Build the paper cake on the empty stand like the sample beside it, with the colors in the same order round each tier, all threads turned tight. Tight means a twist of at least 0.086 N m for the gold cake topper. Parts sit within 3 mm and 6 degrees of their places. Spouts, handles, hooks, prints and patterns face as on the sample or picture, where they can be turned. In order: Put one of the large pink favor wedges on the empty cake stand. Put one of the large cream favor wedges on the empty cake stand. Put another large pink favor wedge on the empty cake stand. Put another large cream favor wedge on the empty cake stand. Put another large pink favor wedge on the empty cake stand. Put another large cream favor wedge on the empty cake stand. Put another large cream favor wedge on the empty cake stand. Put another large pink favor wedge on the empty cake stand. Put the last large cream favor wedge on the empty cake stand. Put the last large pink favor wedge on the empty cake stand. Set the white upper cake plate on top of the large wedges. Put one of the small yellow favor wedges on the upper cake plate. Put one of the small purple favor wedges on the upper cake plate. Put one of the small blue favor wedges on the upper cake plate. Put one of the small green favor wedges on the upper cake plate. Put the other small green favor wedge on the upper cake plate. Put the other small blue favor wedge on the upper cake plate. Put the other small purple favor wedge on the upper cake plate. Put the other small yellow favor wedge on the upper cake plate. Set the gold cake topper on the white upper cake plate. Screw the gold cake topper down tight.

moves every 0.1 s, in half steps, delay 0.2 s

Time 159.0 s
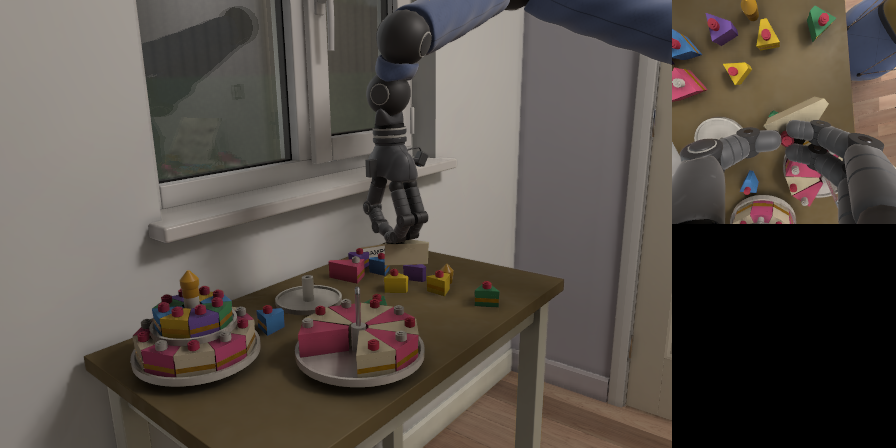C515 R519570490501600499556499417005t500485658i515512660m485513660e594447560

R443478409500462503500e441486418
R443478409500464503500m500497499e445488417
R441478410499468501500t500504498i500497499e448490414
R443478411500472500500t500503499
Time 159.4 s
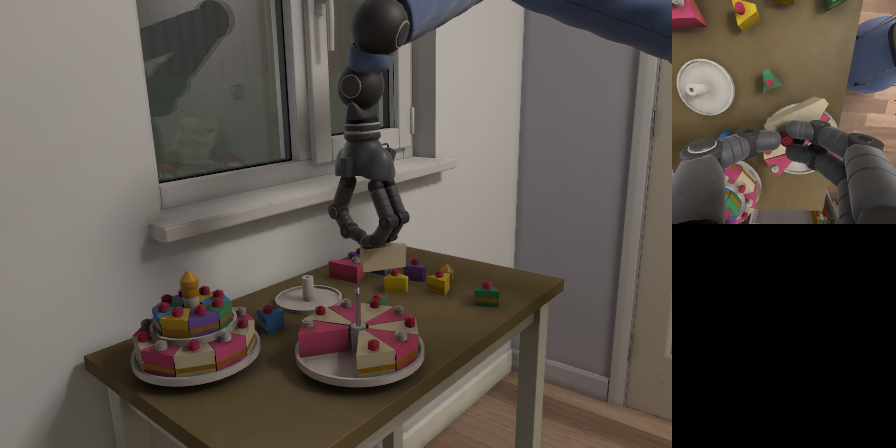C515 R508566474501600499574499433005t500485658i515512660m485513660e584444546

R443478411501474501500i500498500
R444480410500474503500t500502499
R445484414499478501500i500498499
R453496426499480501500
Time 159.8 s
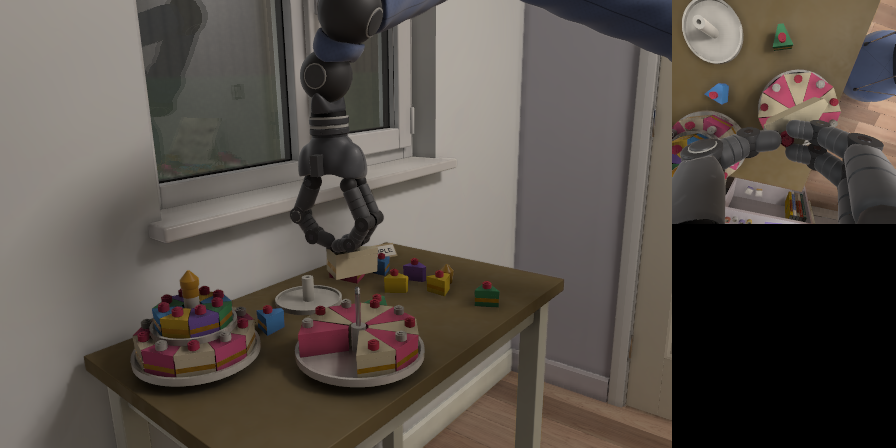C515 R493562453501600500588499452005t500485658i515512660m485513660e571441522

R463514439499482501500e467514432
R476544459500486503500t500503498
R488566478500488503500t500504498i500497498
R496574493499490501500
